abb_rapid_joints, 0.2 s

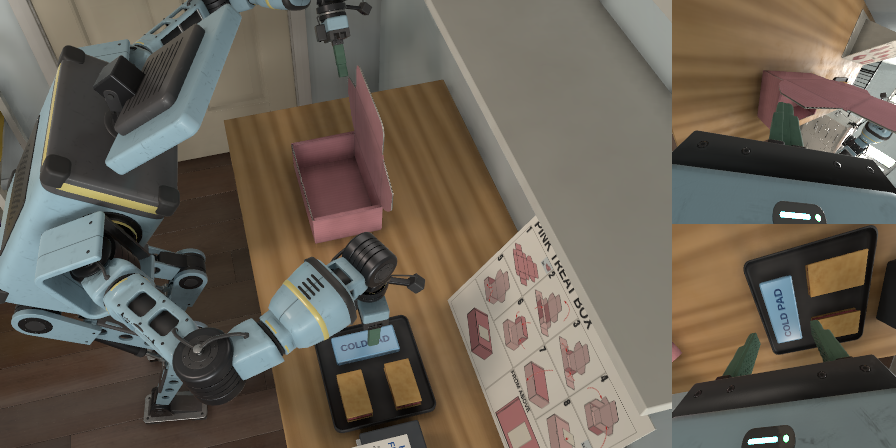R joints 144 56 -100 88 -80 97 -154, 558 -381 109, -1 -2 -100, 10 -100 2, 72. L joints 130 50 -73 80 -58 84 -140, 599 233 193, 8 -66 -74, 7 -74 67, 0. Torso joints 277. Base. Camera 447 -999 1271, 6 59 -80, 99 -13 -3
T_ROB_R: MoveAbsJ [144.3,56.1,-100.0,88.2,-80.1,97.4,-153.9], vmax, fine, tool0;
T_ROB_R: g_MoveTo 71.6;
T_ROB_L: MoveAbsJ [129.6,50.2,-73.1,79.9,-58.0,83.6,-140.0], vmax, fine, tool0;
T_ROB_L: g_MoveTo 0.0;
Set_torso [277.5];
Set_base [0.0,0.0,0.0];

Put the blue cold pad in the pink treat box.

T_ROB_R: MoveAbsJ [141.7,57.0,-100.4,89.7,-81.5,94.8,-153.3], vmax, fine, tool0;
T_ROB_R: g_MoveTo 68.6;
Set_base [0.1,0.0,0.0];
